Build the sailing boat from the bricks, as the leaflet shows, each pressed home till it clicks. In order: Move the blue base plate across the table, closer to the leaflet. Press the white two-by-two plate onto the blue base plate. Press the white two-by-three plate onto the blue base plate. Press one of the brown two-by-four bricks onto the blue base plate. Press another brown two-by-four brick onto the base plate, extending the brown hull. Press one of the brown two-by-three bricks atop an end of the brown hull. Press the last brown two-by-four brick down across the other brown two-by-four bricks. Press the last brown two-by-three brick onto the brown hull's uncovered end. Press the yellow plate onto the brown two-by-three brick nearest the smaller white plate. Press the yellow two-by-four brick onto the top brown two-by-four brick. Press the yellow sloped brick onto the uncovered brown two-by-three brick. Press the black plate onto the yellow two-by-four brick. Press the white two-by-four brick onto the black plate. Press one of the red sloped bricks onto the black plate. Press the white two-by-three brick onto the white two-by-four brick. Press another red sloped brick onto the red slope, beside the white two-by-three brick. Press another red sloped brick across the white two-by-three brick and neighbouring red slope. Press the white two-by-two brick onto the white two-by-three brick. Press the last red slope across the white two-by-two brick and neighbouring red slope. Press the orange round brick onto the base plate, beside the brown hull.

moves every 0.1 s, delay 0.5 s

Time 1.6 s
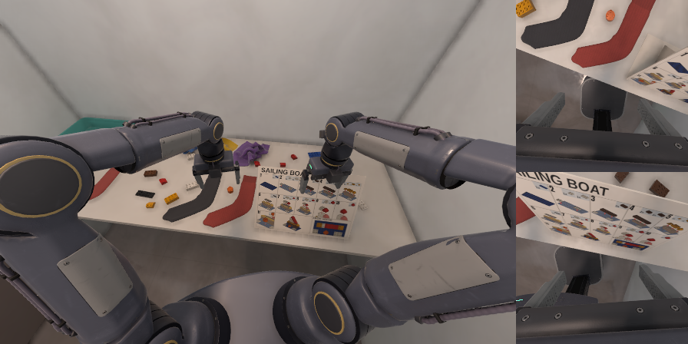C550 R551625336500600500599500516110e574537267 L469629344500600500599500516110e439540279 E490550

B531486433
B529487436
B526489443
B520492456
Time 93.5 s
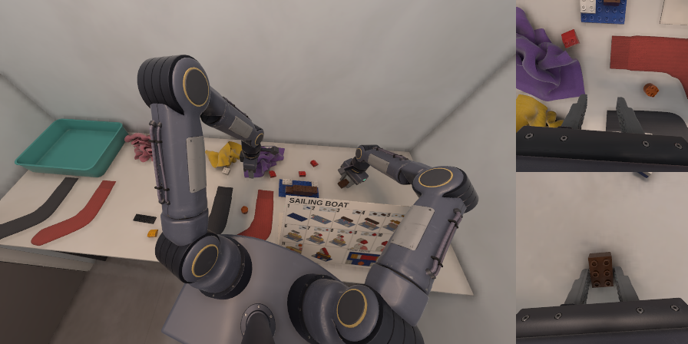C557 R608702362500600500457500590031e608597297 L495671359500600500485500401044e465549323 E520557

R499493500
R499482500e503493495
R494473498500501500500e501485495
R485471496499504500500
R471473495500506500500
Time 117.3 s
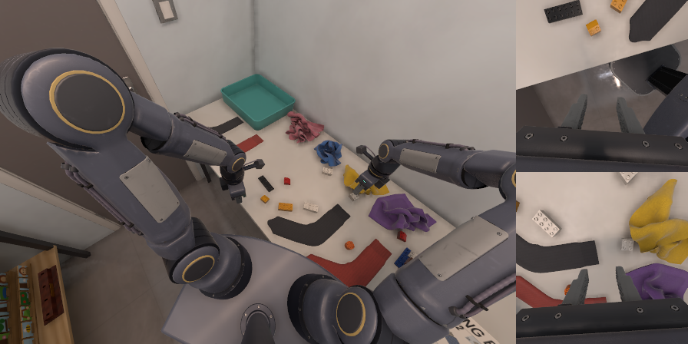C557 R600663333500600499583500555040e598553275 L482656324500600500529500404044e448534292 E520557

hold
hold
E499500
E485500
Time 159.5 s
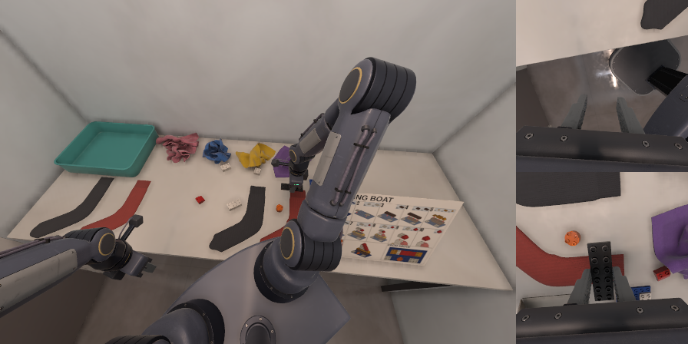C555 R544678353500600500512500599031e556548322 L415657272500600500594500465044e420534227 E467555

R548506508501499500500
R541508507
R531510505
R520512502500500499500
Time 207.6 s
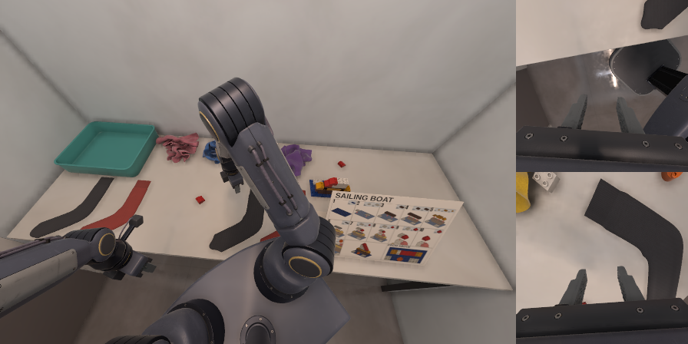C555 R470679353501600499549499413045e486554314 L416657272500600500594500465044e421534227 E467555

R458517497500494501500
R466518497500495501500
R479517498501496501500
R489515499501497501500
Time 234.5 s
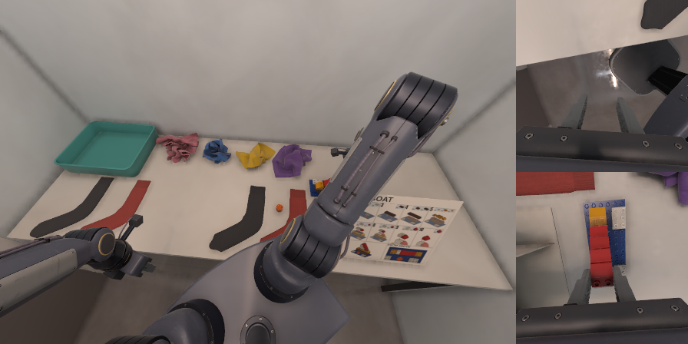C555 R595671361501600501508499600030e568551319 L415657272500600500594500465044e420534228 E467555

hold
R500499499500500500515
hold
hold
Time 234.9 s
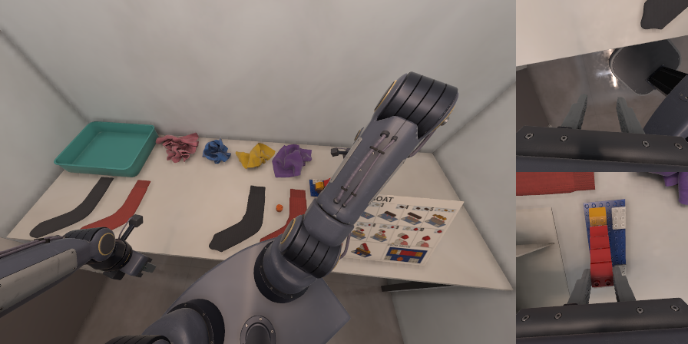C555 R594671361501600501508499600030e568551318 L415657272500600500594500465044e420534227 E467555

hold
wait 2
R500494499
R500484499
R495475497500501500500
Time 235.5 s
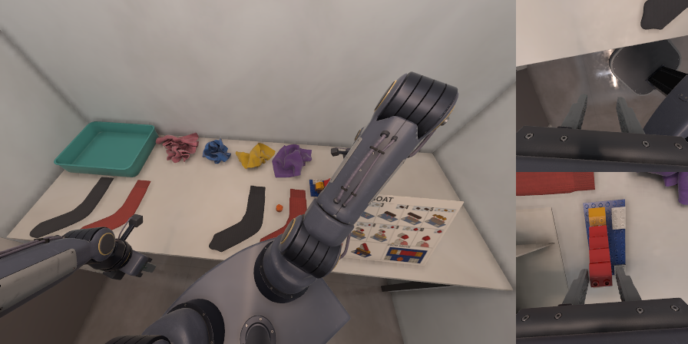C555 R594671361501600501508499600045e568551318 L415657272500600500594500465044e420534227 E467555

R487472494499503499500
R475476490499505497500
R461487486499507495500
R454499484499508494500
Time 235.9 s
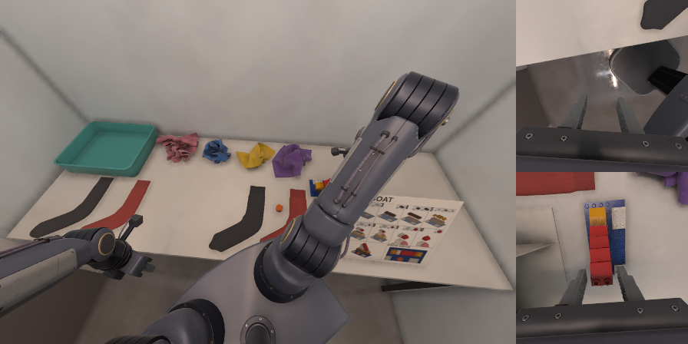C555 R595668361501600501508499600045e567550317 L415657272500600500594500465044e420534227 E467555

R452507483499509494500
R453512483498509495500
R453515484498509495500
R455517484498509495500
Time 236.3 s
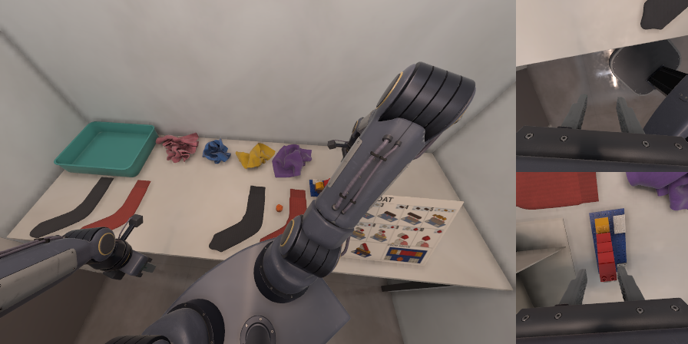C555 R584659357505600499515500599045e560542309 L415657272500600500594500465044e420534227 E467555

R454520483498509495500
R455522484498509495500
R456524484498510495500e468512534
R458527485498510495500
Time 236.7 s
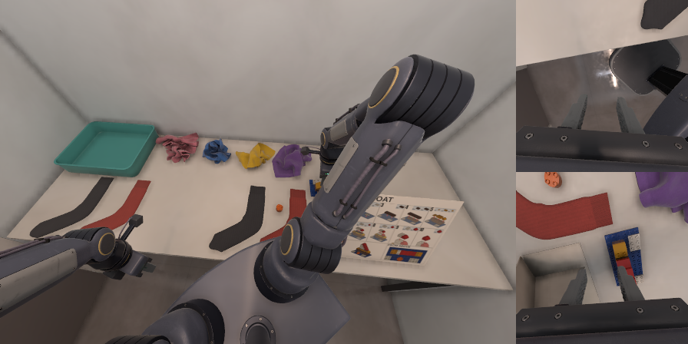C555 R563664351514599496527500596045e555541309 L415657272500600500594500465044e420534227 E467555

R461529486498509495500
R465531487498509495500
R473531490498508496500
R483529493498506497500
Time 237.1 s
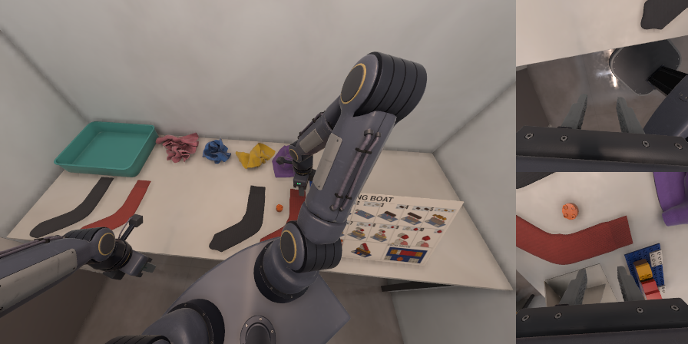C555 R544673344521597490540501592045e545545322 L415657272500600500594500465044e420534227 E467555

R492522496499504499500
R497514498
R499506499500501500500
hold
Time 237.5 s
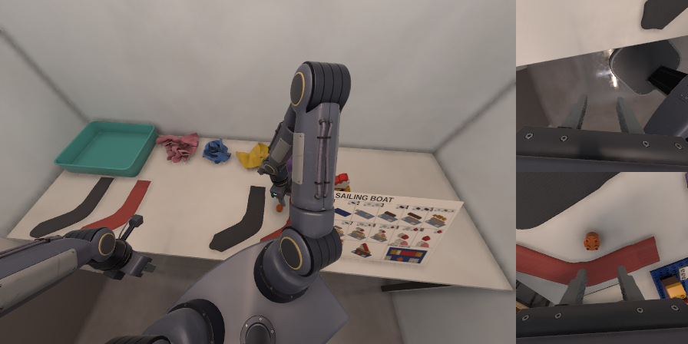C555 R529687339528595484551500586045e526555336 L415657272500600500594500465044e421534227 E467555

hold
hold
hold
R501499499
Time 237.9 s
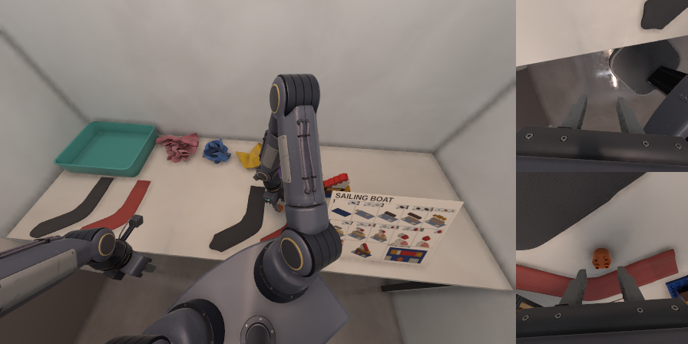C555 R526694338528594481555500584045e520562341 L415657272500600500594500465044e421534227 E467555

hold
R501500500
R501500500
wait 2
R500508499
R500517499500500499500
R500518499
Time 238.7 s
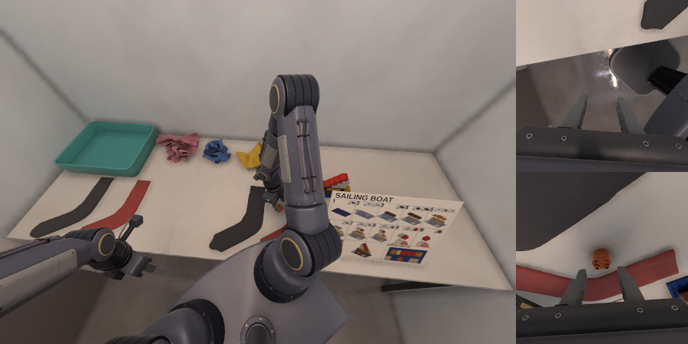C555 R527694338528594481555500584045e521562341 L415657272500600500594500465044e421534227 E467555

R500514499
R501507499
hold
hold
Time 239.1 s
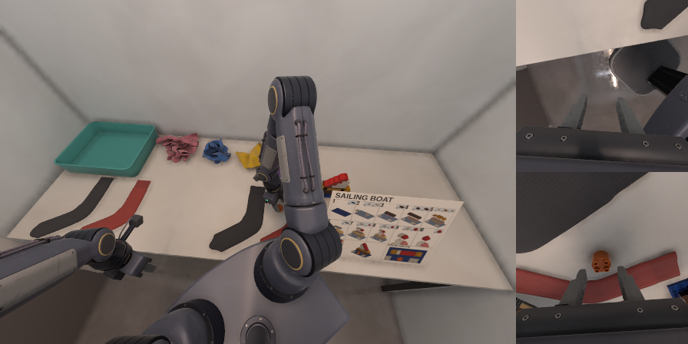C555 R527698338529594481555500584045e518565344 L415657272500600500594500465044e420534227 E467555

hold
R500499499500500500460
R500499499500500500460
R500500499500500500460
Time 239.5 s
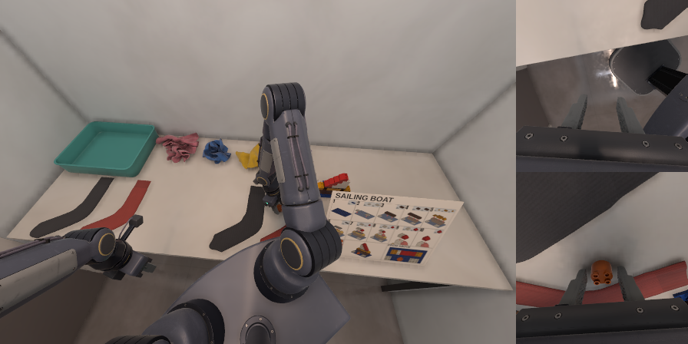C555 R527702338529594481555500584045e516569346 L415657272500600500594500465044e421534227 E467555

R500500499500500500464
hold
hold
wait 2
R500494499
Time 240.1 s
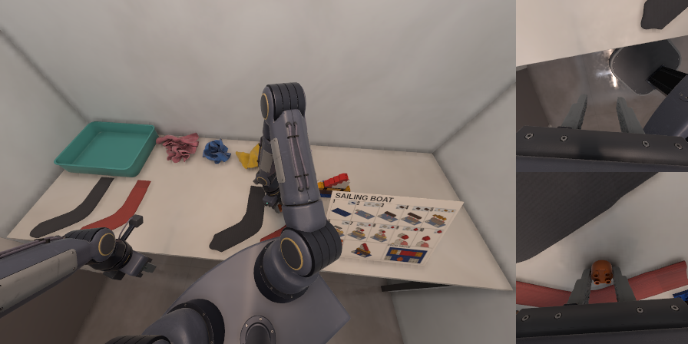C555 R527702338529594481555500584030e516569346 L415657272500600500594500465044e421534227 E467555

R500482499
R501475506500502500500
R502475518500505500500
R507480530500509500500
R514484537500514500500
R521488539500516500500
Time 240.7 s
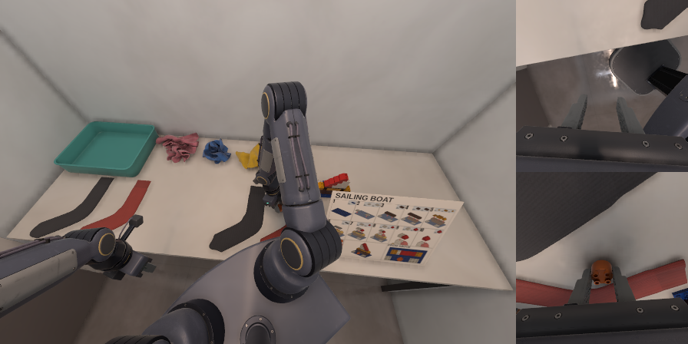C555 R526698338529594481555500584030e518566344 L416657272500600500594500465044e421534227 E467555

R526491540500516500500
R530494537500516500500
R535496534500517500500
R539498530501517500500
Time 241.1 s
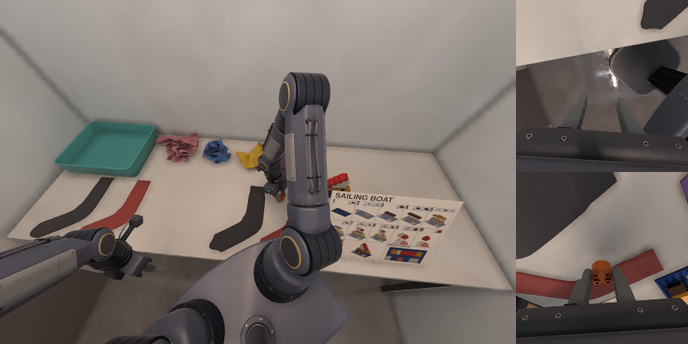C555 R529689350526594477565500576030e529561341 L415657272500600500594500465044e421534227 E467555

R542499525501516500500
R543500520501516500500
R546501516500516499500
R547503511500516499500
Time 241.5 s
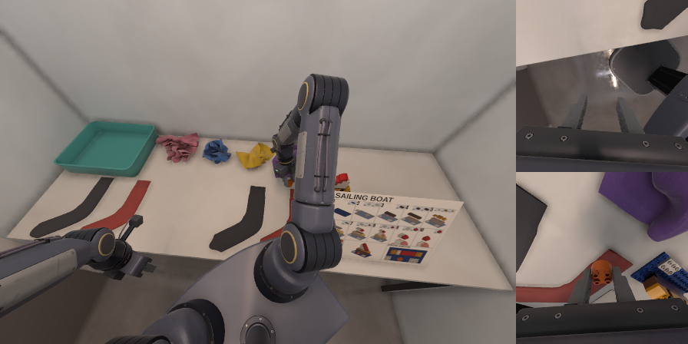C555 R542687366519594471582501557030e540564344 L415657272500600500594500465044e420534227 E467555

R548504506501516500500
R549507501501517500500
R547509496500516500500
R544511491500515500500
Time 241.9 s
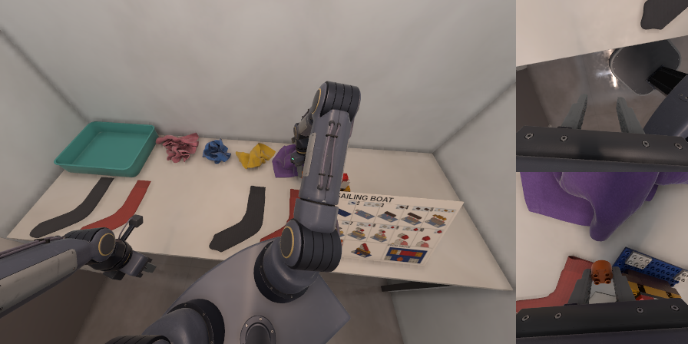C555 R561687376512594467594500535030e549571346 L415657272500600500594500465044e420534227 E467555

R536512488501514500500
R525513488500511499500
R515512490500507499500
R508508492500504500500
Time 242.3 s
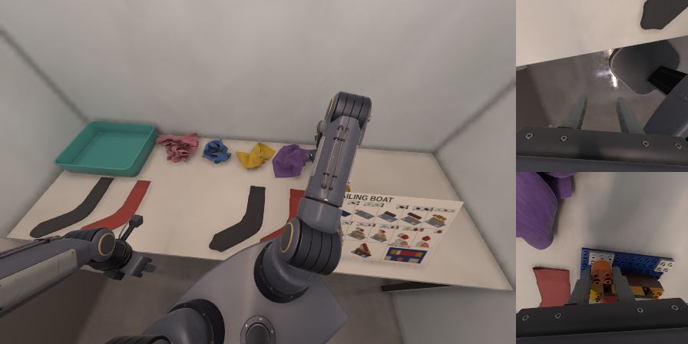C555 R582690377503594465599500511030e560578347 L415657272500600500594500465044e420534227 E467555

R503503495
hold
hold
hold
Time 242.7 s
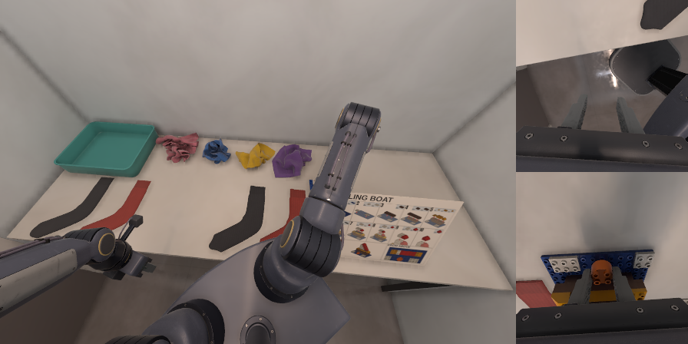C555 R594696373498594465600500494030e568584346 L415657272500600500594500465044e420534227 E467555

R500499499
hold
R500502499
R500505499
R500505499
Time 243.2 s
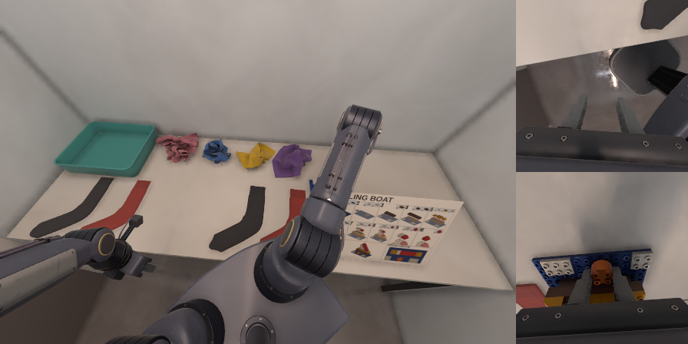C555 R595697372497594465600500492030e568585346 L415657272500600500594500465044e420534227 E467555

R500503499
R500502498
R499503497
R499507497
R499510496
R499508496
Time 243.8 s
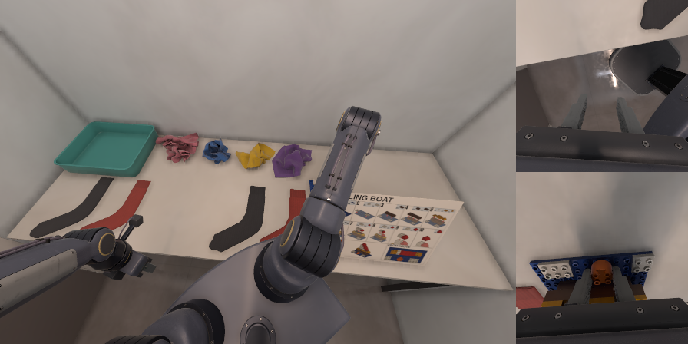C555 R595699372497594465600500492030e569587346 L415657272500600500594500465044e420534227 E467555

hold
R499504497
R500500498
R500499499
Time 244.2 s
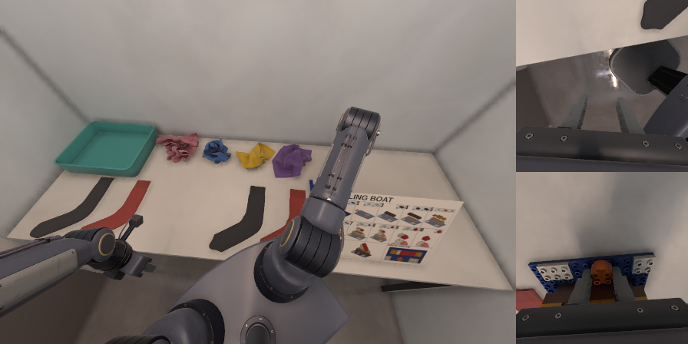C555 R595700372497594466600500492030e569588347 L415657272500600500594500465044e420534228 E467555

hold
hold
R500499498500501500530
hold
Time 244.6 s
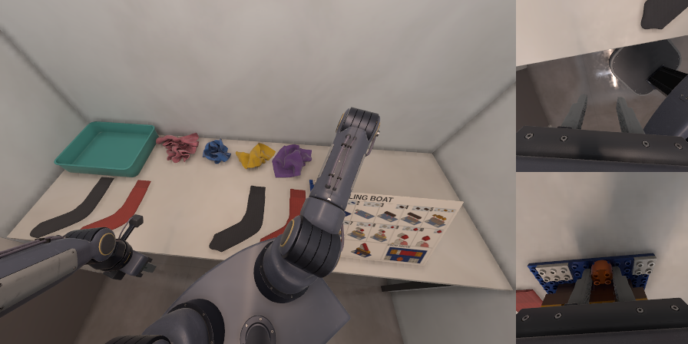C555 R595700372497594466600500492030e569587347 L415657272500600500594500465044e420534227 E467555

R500499499500500500500
hold
hold
hold
hold
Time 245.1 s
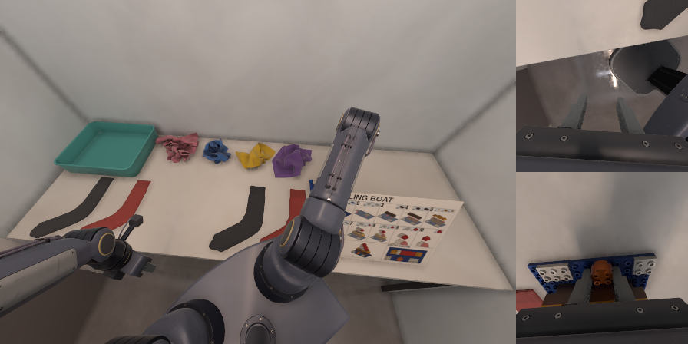C555 R595700372497594465600500491030e569588347 L415657272500600500594500465044e420534227 E467555

R499491499
R499482499
R494475502
R485472505501500500500
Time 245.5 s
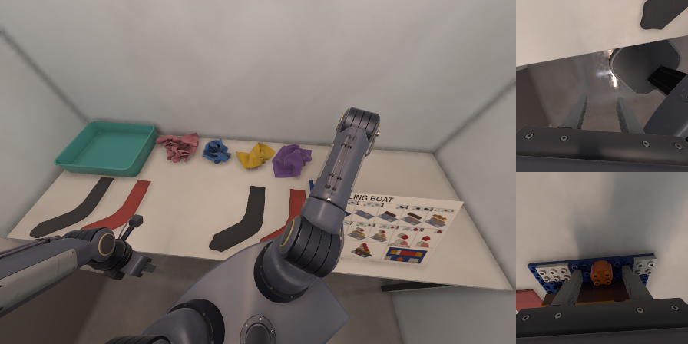C555 R595700372497594465600500492060e569588347 L415657272500600500594500465044e420534227 E467555

R476470506503500499500
R469469504504500499500
R464469499504500500500
R463469495504500500500
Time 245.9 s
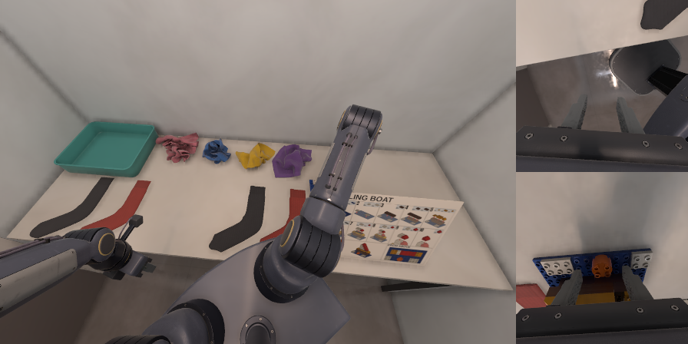C555 R594694372497594466600500492060e568583345 L415657272500600500594500465044e420534227 E467555

R464471490504500500500
R465472486504500500500
R466474481504500500500
R468476477504500500500
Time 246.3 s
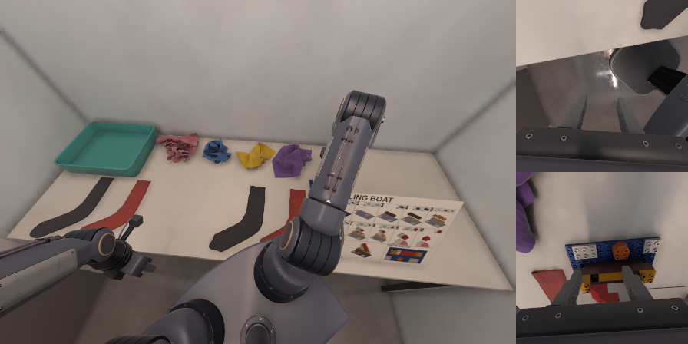C555 R581681374498596471600500492060e561569341 L415657272500600500594500465044e420534227 E467555

R472481473503500500500
R478487473503500500500
R486496477
R493503483501500500500
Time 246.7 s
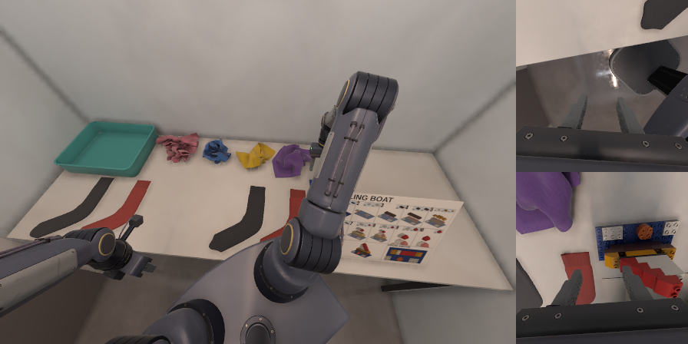C555 R566669369499597477600500492060e555554330 L415657272500600500594500465044e420534227 E467555

R498504490
R499501496501500501500
hold
R500499499500500500500
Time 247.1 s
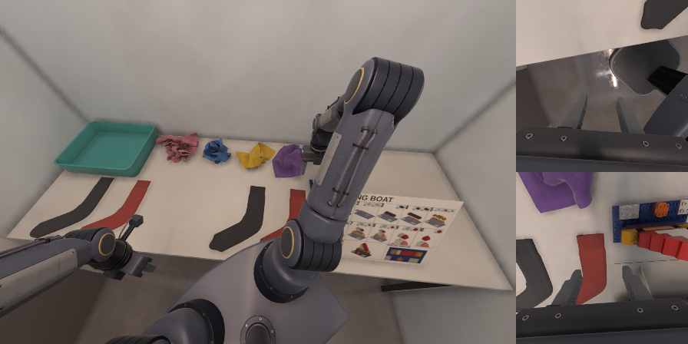C555 R556663359499598481600500492060e553545320 L415657272500600500594500465044e420534227 E467555

hold
hold
hold
hold
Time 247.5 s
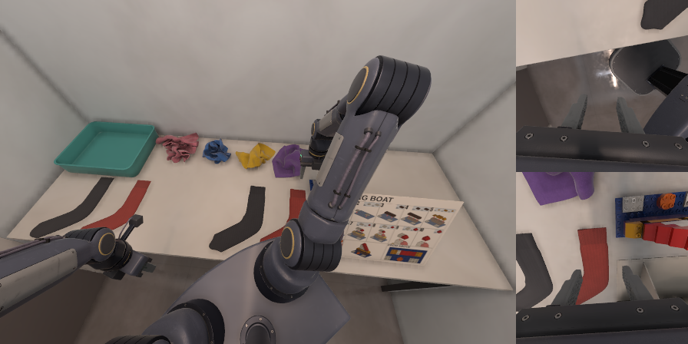C555 R555665356498598482600500492060e553545319 L415657272500600500594500465044e420534227 E467555

hold
hold
hold
hold
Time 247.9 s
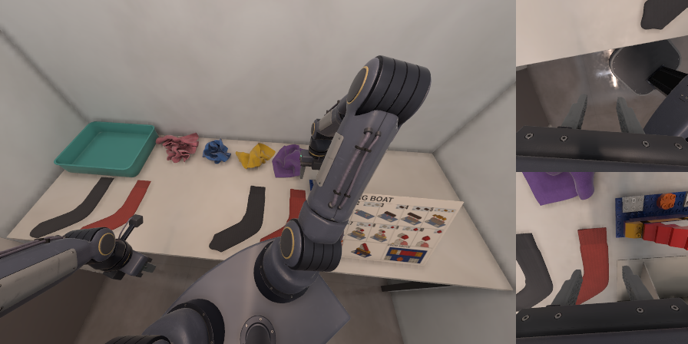C555 R555665356499598482600500492060e553545319 L415657272500600500594500465044e420534227 E467555

hold
hold
hold
hold
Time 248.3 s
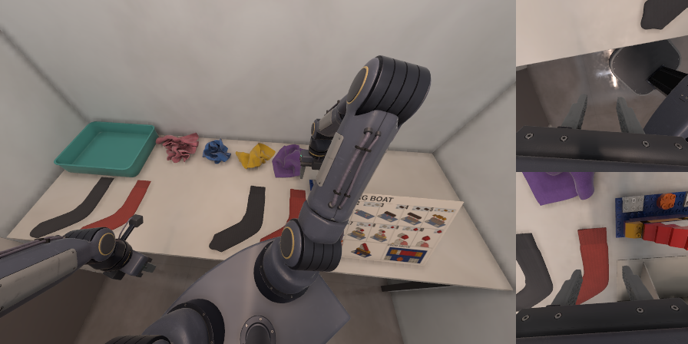C555 R555665356499598482600500492060e553545319 L415657272500600500594500465044e420534227 E467555

hold
hold
hold
hold
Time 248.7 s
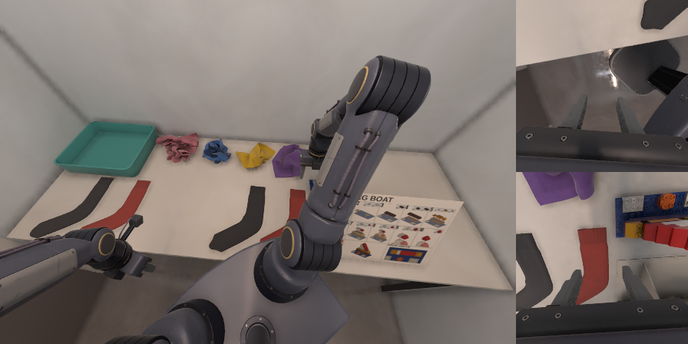C555 R555665356499598482600500492060e553545319 L415657272500600500594500465044e420534227 E467555

done
